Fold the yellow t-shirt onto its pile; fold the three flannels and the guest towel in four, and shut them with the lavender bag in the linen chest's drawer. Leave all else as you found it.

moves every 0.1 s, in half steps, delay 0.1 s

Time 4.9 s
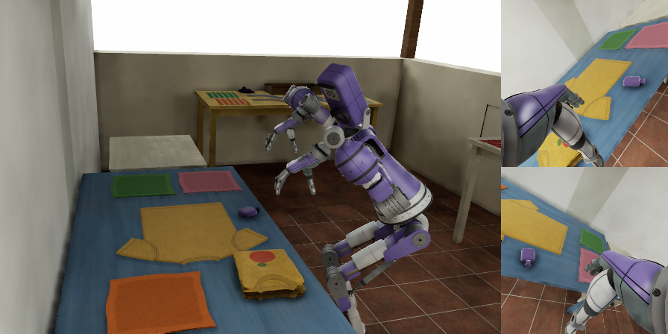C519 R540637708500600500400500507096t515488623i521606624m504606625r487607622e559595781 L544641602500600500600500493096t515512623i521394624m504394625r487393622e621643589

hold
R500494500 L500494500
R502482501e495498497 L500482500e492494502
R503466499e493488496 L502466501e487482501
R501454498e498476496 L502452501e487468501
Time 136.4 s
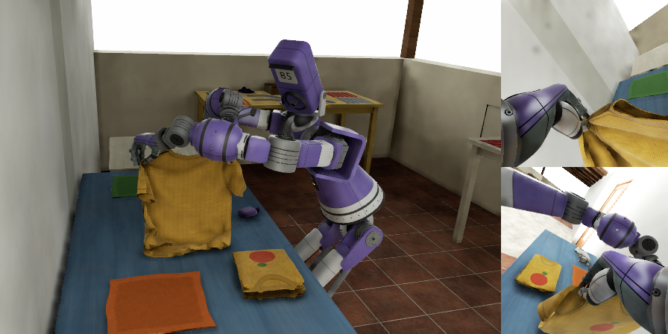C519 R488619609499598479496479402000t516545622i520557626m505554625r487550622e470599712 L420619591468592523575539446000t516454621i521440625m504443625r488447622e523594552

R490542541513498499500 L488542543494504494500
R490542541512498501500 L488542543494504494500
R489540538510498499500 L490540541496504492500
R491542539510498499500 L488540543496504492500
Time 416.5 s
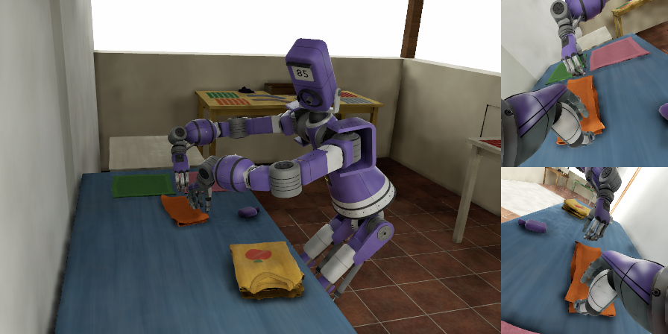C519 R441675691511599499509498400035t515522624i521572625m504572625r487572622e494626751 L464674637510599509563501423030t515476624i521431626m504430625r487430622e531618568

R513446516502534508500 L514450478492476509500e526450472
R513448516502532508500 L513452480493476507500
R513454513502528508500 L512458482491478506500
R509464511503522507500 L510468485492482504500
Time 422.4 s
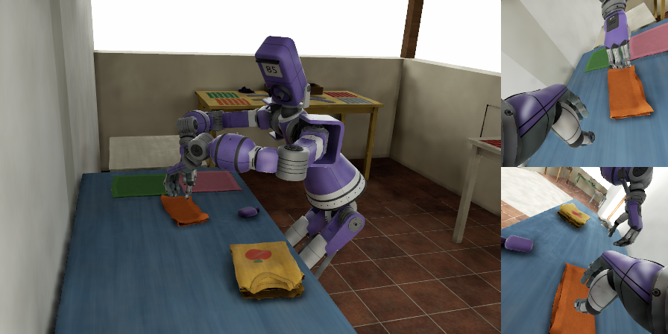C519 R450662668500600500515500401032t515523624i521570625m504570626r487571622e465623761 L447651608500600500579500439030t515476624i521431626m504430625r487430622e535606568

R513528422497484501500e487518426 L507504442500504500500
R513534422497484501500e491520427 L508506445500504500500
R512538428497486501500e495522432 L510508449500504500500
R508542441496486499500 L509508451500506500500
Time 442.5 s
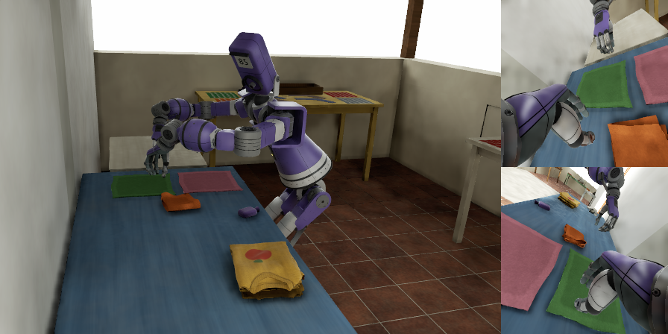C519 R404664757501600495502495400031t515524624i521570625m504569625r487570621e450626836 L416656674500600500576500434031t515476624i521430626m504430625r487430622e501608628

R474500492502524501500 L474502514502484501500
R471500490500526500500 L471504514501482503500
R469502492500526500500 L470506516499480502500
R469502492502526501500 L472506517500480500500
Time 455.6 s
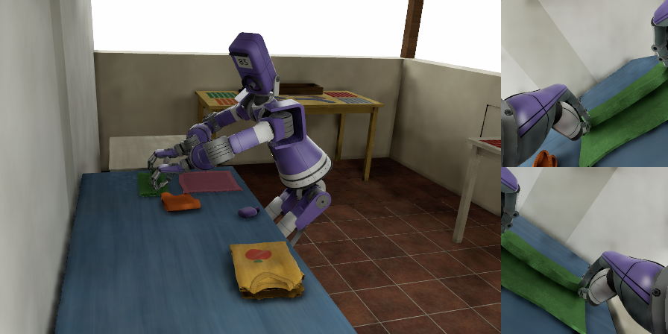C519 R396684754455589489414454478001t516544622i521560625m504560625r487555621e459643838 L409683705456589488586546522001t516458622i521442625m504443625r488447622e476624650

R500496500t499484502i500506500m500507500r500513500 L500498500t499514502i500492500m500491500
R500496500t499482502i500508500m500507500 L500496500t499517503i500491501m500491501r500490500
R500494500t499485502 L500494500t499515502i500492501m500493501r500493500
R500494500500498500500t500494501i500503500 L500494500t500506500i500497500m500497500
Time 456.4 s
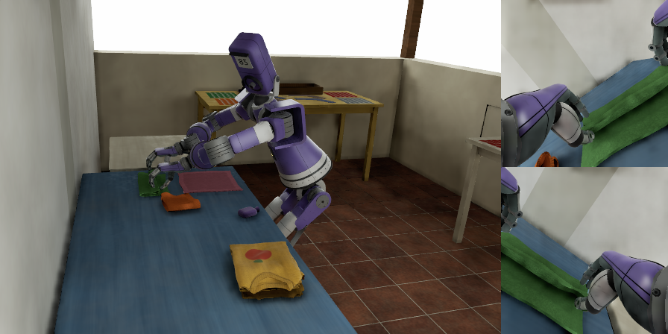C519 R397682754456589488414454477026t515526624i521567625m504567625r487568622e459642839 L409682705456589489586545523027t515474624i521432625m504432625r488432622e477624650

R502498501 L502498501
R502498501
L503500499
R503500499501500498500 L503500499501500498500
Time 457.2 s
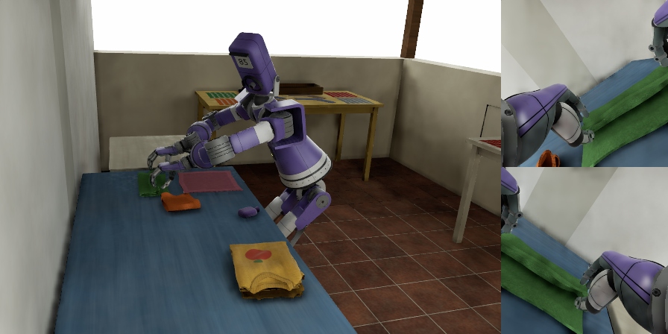C519 R398682754460591489412458477026t515526624i521567625m504567625r487568622e459641839 L411682706459591490588542523026t515474624i521432625m504433625r488432622e477623649

R518500505508500474500e486476500 L518500505508500474500
R523502506509500468500e485476497 L523502508509500468500
R529502507508500469500 L528502509508500469500
R531502508507500476500 L531502508507500476500
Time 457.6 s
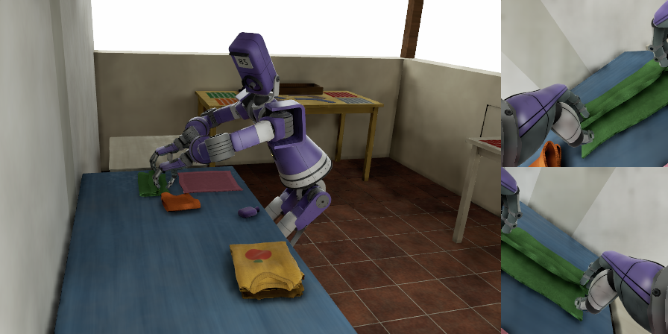C519 R404682756479598494406478475026t515526624i521567625m504567625r487568622e456637839 L416682707478597495594522525026t515474624i521432625m504433625r488432622e477619648

R537502510506500484500 L537502510504500483500
R543502512503500488500 L543502512503500488500e502494497
R544502513504500491500 L543502512501500491500e500496500
R540500512503500492500 L541502510501500491500e501498498
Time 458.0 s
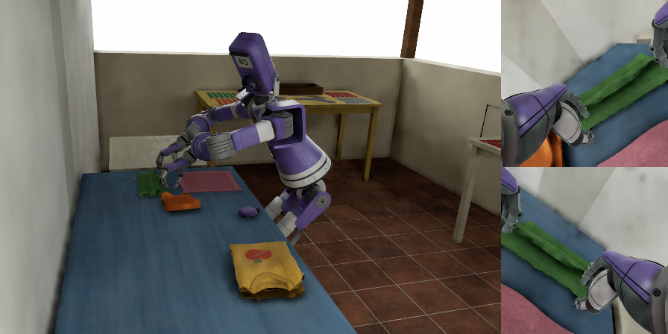C519 R413683758489599497404488474026t515526624i521567625m504567625r487568622e458635841 L425683709488599497596512526026t515474624i521432625m504433625r488432622e478618647

R529502507502500494500 L531502508502500494500e501500498
R518500505501500496500 L518500505502500497500
R508498503501498496500 L509498501501502496500
R502494501501496496500 L503494495501504496500
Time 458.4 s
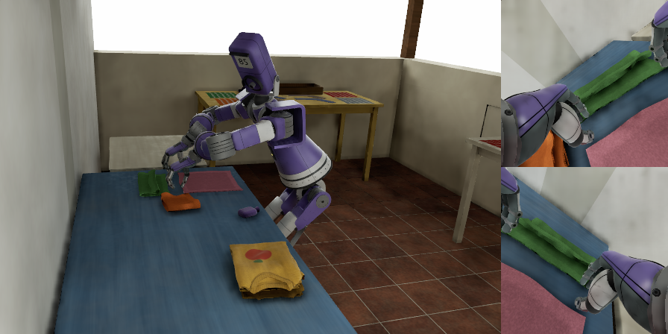C519 R417683760492600498404492474026t515526624i521567625m504567625r487568622e459634842 L430683711492600498596508525026t515474624i521432625m504433625r488432622e478618647

R498490499501492498500 L501488491501506496500
R498486499501490498500 L502484489502508497500
R501482498501488498500 L502480487501510498500
R500478500499486497500 L502478482501512498500
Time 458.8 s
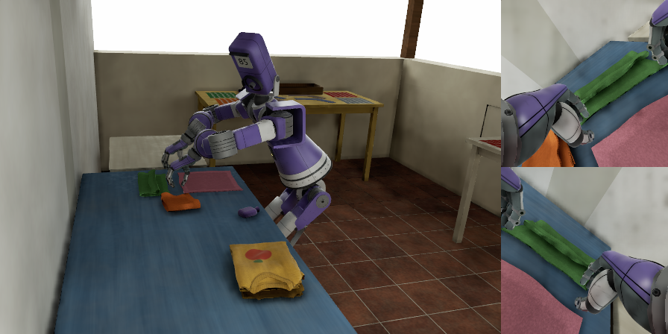C519 R417680760494600498406494467026t515526624i521567625m504567625r487568622e459632843 L430680708494600500598506520026t515474624i521432625m504433625r488432622e481616643

R498474499499482497500 L503472478499514497500
R497472498501480498500 L504468476499516497500
R497468498501478498500 L502464475501518498500
R497466501501476498500 L500462471501520498500e540468469
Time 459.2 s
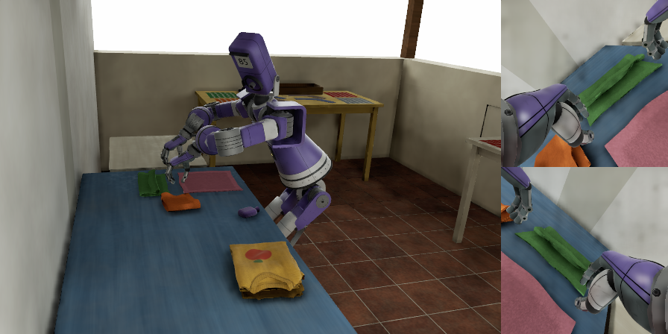C519 R417674759496600498411495454026t515526624i521567625m504567625r487568622e459628845 L431673704495600500600505508026t515474624i521432625m504433625r488432622e488611637

R496462499501474498500 L501458467498522499500e542462470
R497460498501472498500e499472509 L502456465498524499500
R497462498501474498500 L501458467501522498500
R495462497500476500500 L498458470502520501500
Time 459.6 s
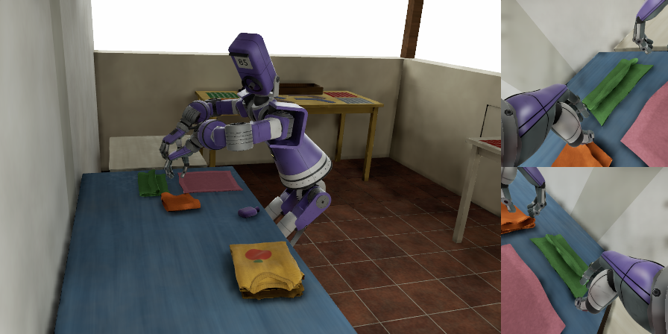C519 R416666759497600498422497438026t515526624i521567625m504567625r487568622e459623847 L431664697496600500600504492026t515474624i521432625m504433625r488432622e497603631

R497472498498480499500 L498468474500516500500
R497478501500486500500 L498476482500512500500
R497488501500492500500 L498488492
L499496497500502500500
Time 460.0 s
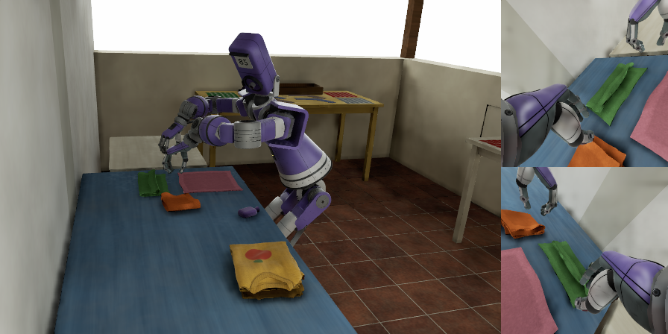C519 R416661759497600498429497429026t515526624i521567625m504567625r487568622e459621848 L431659693496600501598504483026t515474624i521432625m504433625r488432622e502601628

R500500500 L500500500
hold
hold
hold
R491502496500506500500t500495500i500505500m500505500r500505500 L489502505501496498500t500505500i500495500m500495500r500495500
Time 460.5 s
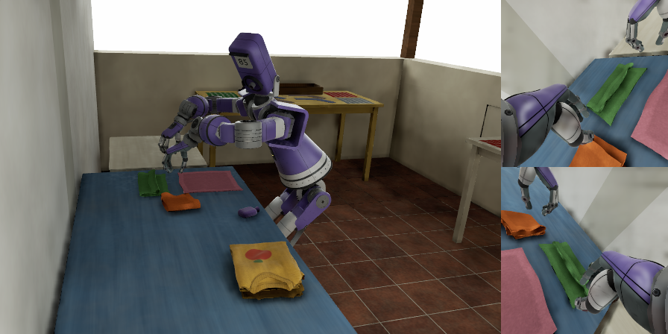C519 R416661759498600497429496429026t515526624i521567625m504567625r487568622e459621848 L431659693496600501598504483026t515474624i521432625m504433625r488432622e502601628

R478506493501512498500 L476506511499490497500
R464508488501520498500 L462510518498484499500
R457510486501526498500 L451512523498478499500m500498500
R454512482501530498500 L447516525499476497500
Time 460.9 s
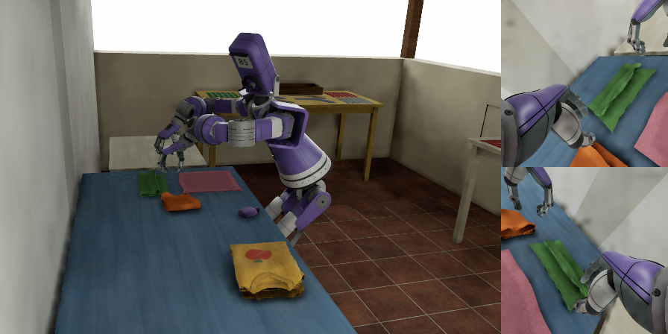C519 R409662757499600498420498440036t515522624i521572625m504572625r487573622e455623843 L423661696497600500600503494036t515478624i521427625m504428625r488428622e493602633

R452514482501530498500 L445518526501474498500e437504547
R453516483502530501500 L446522524500476500500e441506549
R455518485502528501500 L450522524498478499500e446510548
R461520486500524500500 L458522520499480497500e458510542
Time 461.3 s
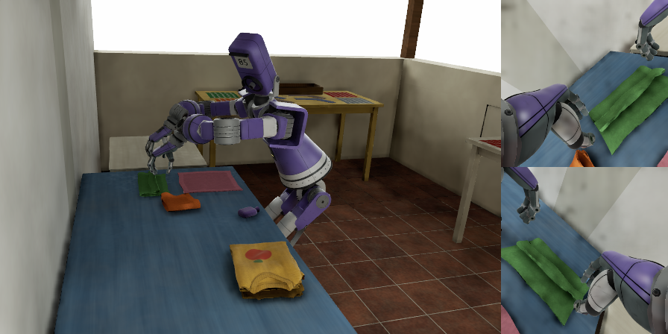C519 R400665754499600500410499456036t515522624i521572625m504572625r487573622e450625836 L413665701499600500600501509036t515478624i521427625m504428625r488427622e483602641

R467520488500520500500 L462520518500482500500
R473522489500518500500 L467524514500484500500
R477524492501516498500 L474528514500488500500
R483522493500512500500 L479524510500492500500
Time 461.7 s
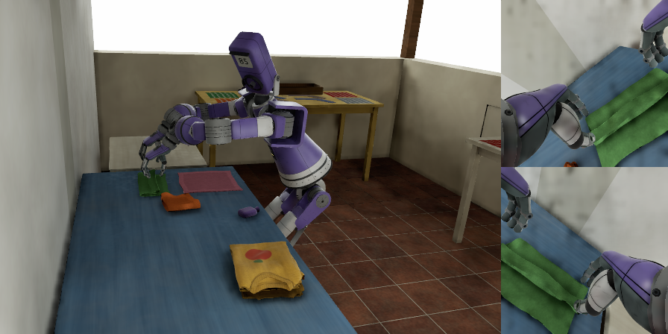C519 R393670751500600500404500471036t515522624i521572625m504572625r487573622e446628828 L405670705500600500597500523036t515478624i521427625m504427625r488427622e474606651

R489524495500508500500 L487524506500494500500
R495526497 L493528503
R497530501 L499530502
R502536501 L502536501
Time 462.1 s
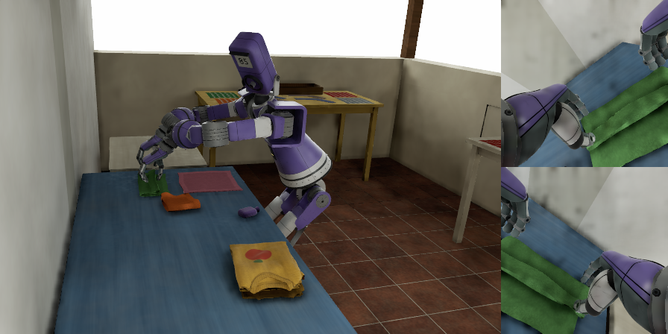C519 R391676750500600500403500475036t515522624i521572625m504572625r487573622e446631826 L403676706501600500597499525036t515478624i521427625m504427625r488427622e472610653

R502538501 L502538501e498516503
R503534499e502510501 L502536501
R504530501e502506501 L504530501
R506518502 L507518500
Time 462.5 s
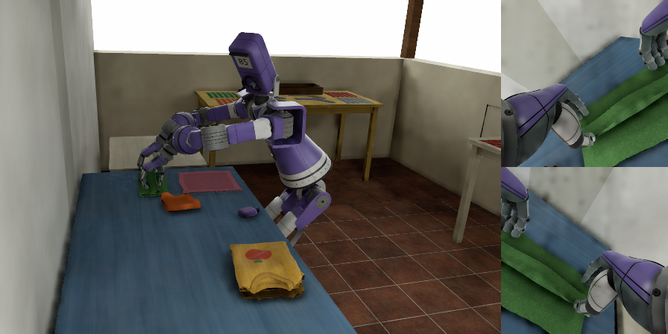C519 R392683750500600500403500474036t515521624i521572625m504572625r487573622e447634826 L404683706501600500597499525036t515478624i521427625m504427625r488427622e472613654

R511510505 L511508502
R522506507 L523506506
R531502508 L532504509
R539500509 L539502509
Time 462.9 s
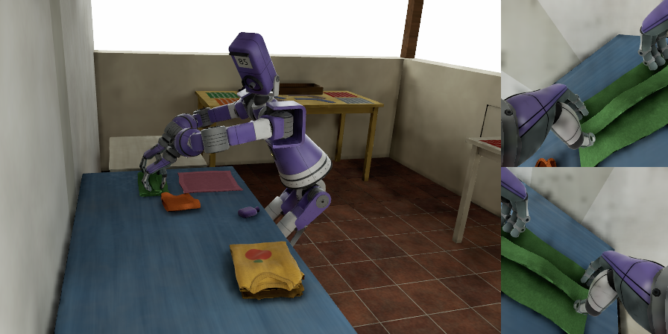C519 R396685752500600500403500474036t515521624i521572625m504572625r487573622e448634829 L408685707500600500597500525036t515479624i521427625m504427625r488427622e473614653

R544502513 L544500513
R546502514 L546500511e506496492
R544500513 L544500513e504494493
R549500513 L549500513e506496492
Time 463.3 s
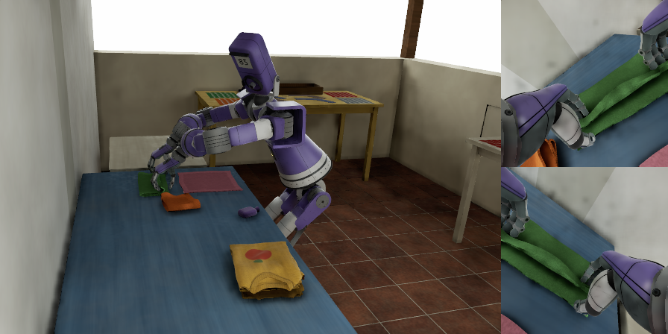C519 R406685754500600500403500474036t515521624i521573625m504572625r487573622e452635834 L418685709500600500597500525036t515479624i521427625m504427625r488427622e474614651

R553500514 L553500514
R553500514 L553500514
R546500514 L546500514
R531500508e508492513 L532500509
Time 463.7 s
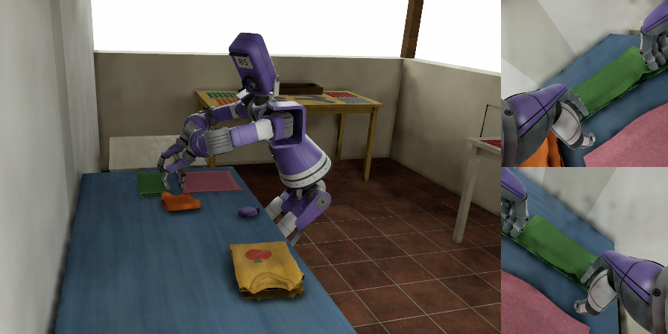C519 R415685757500600500403500474036t515521624i521572625m504572625r487573622e454635837 L427685712500600500597500525036t515479624i521427625m504427625r488427622e475615649

R518500505 L518498505
R506494502500496500500 L507494497500502500500
R502490501500490500500 L504488491500508500500
R499480502500486500500 L503478485500512500500
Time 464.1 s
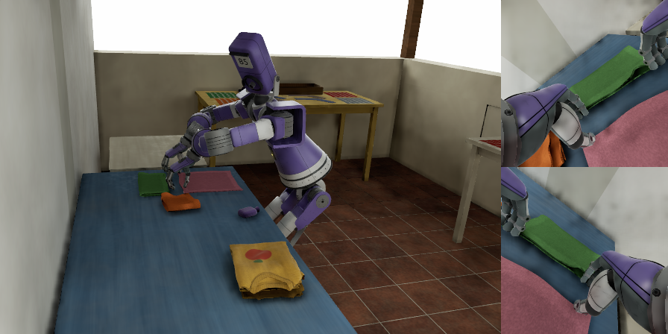C519 R419684758500600500404500473036t515521624i521573625m504572625r487573622e456634840 L431684712500600500597500524036t515479624i521427625m504427625r488427622e476615649

R499472502499482502500 L504470479500516500500
R499466502499476502500 L505464474499520502500
R501462503499472502500 L506458470501522503500
R499456504499468502500 L504450464501526503500e549462458
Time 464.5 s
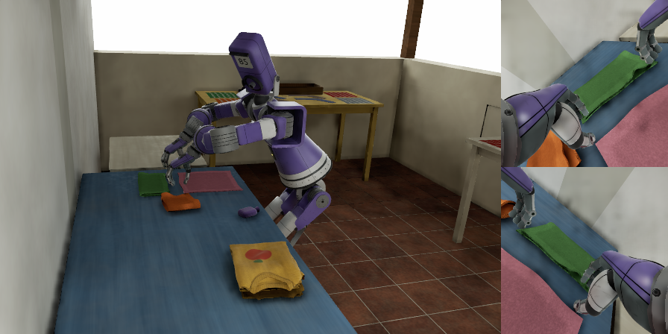C519 R419678758499600499409499458036t515521624i521573625m504572625r487573622e457630843 L432677708499600500599501511036t515479624i521427625m504427625r488427622e481611643

R499454504499468502500 L504448462499528502500e554460459
R498454503499468502500 L504448462500526500500e558466459
R498458503499468502500 L503452463502526501500e558472464
R498466503499474502500 L500462471502522501500e544476474
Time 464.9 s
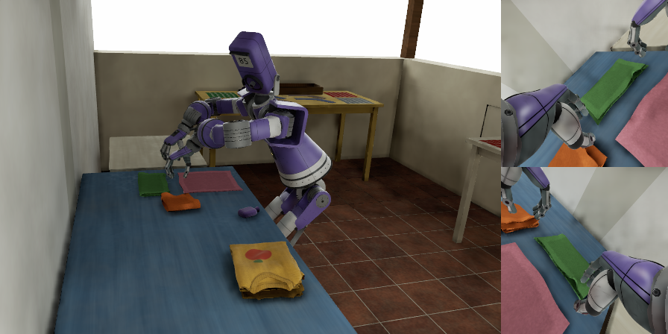C519 R418667759498600498423497436036t515521624i521573625m504572625r487573622e460622848 L432665699498600500599502489036t515479624i521427625m504427625r488427622e496601632

R501474503500482500500 L500472478502516501500
R499484502500492500500 L501482488
L501494496500502500500
L500500500
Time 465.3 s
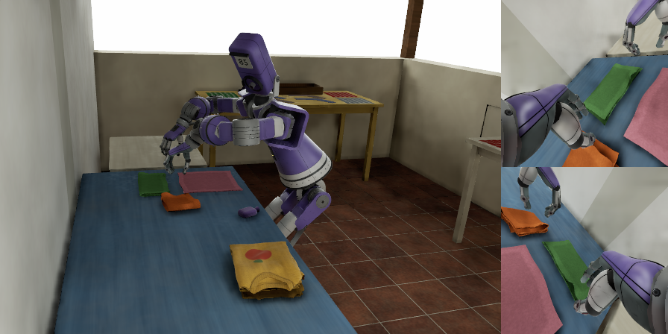C519 R418664759497600498429497430036t515521624i521573625m504572625r487573622e461621849 L433661696497600501598503482036t515479624i521427625m504427625r488427622e500599629

hold
R500502500500498500500t500502500i500498500m500497500r500498500 Lt500497500i500502500m500503500r500503500
R498500496500494500500t500505500i500499500m500499500 L501498491500502500500i500501500m500501500
R496500492500490500500t501513497i500494499m501497499r500498500 L499496483500504500500t501488498i500506499m500503499r500502500
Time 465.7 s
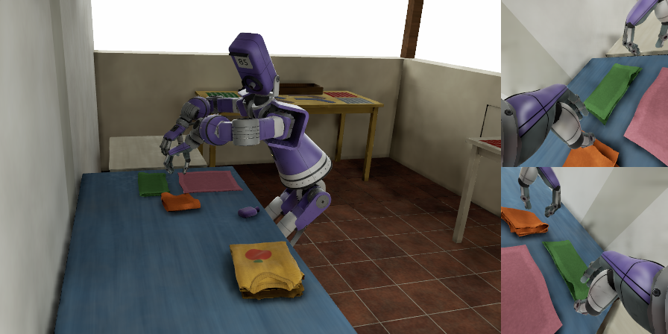C519 R418664759497600498430497429034t515522624i521572625m504571625r487572622e461621849 L433661696497600501598503482034t515477624i521428625m504429625r488429622e500599629

R494500484500486500500t500502500i500499500m500499500 L500492471500506500500t500499500i500500501m500501500
R491500477500482500500t500497500 L500490464500508500500t501491498i500505499m500503499
R489500473500478500500i500501501 L499488458500510500500t500505501i500500501m500500501
R488502468500474500500 L497486455500512500500
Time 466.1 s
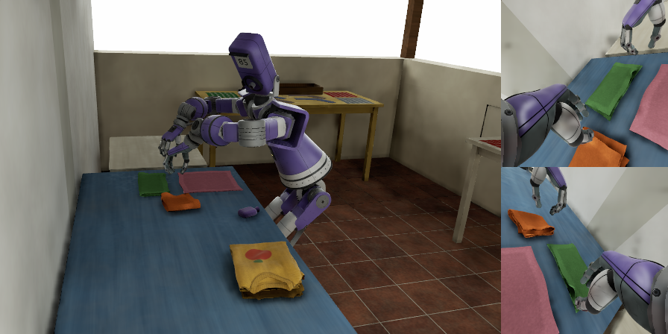C519 R416664755498600497440497420030t515525624i521570625m504570625r487571622e457622846 L432659688497600501597503476023t516470623i521432625m504431625r488430622e507599626

R490502465500472500500 L496486452500512500500
R489502462501472498500e472498467 L493486450498514499500e533492493
R491504460501474498500t500500501 L493488452498514499500
R490504457498474499500 L489490455500512500500
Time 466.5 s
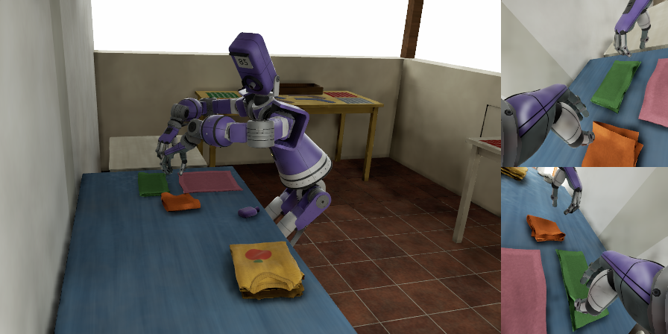C519 R414664747499600498457498410031t515524624i521569626m504570625r487571622e451622839 L431656678498600501594503466030t515476624i521431626m504430626r488430622e514599624

R493504457500474500500 L489494455500512500500
R492502454500474500500 L489492455500514500500
R493504452500474500500 L488492453498514499500
R493506452500474500500 L487496455498514499500
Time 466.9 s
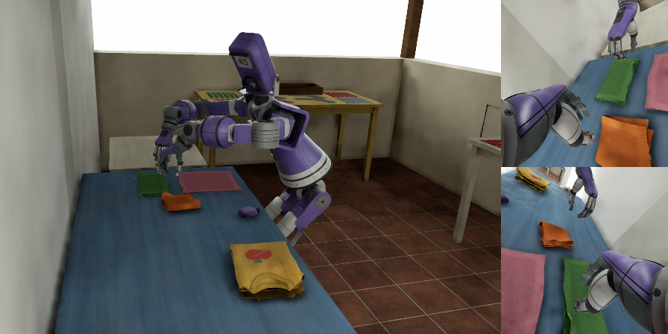C519 R412665738500600498473498404031t515524625i521569626m504570625r487571622e447624832 L429654669498600501591503459030t515476624i521431626m504430626r488430622e517599623

R493506452500474500500 L486498457498514499500
R494506448500474500500 L484498456500514500500
R495510439502472501500 L482498455500516500500
R496516430502470501500 L479500455498516499500
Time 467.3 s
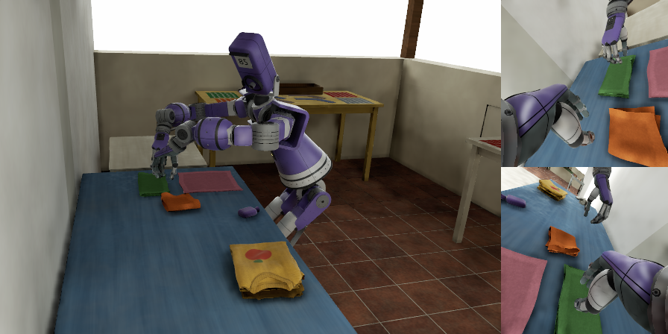C519 R411667726500600498495498400031t515524625i521569626m504570625r487571622e440626817 L426654659499600501586502448030t515476624i521431626m504430626r488430622e516601623

R497524421500468500500 L475500455498516499500e476498508
R498532420500470500500 L473502453498516499500
R500538428502474501500 L473500458498516499500
R502540443502478501500 L476500460498516499500
